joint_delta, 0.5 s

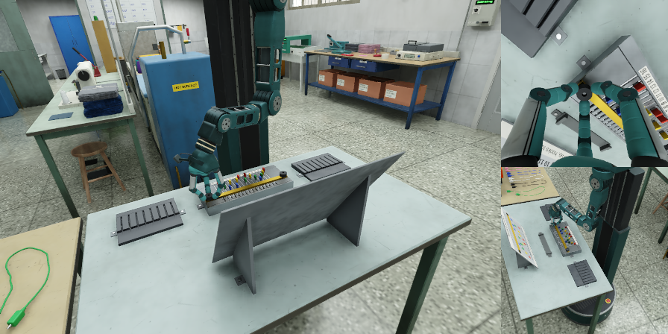R joints 76 -2 101 -7 -60 -169, 154 -352 880, 0 0 -100, -7 100 0, 25, tips 0 -20 153, 18 10 152, -18 11 153. Torso joints 808. Base. Camera 836 -685 1375, -70 53 -48, 63 78 -6

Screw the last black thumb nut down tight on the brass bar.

R500499501500500500480t500527485i468481478m533481476 B500500500
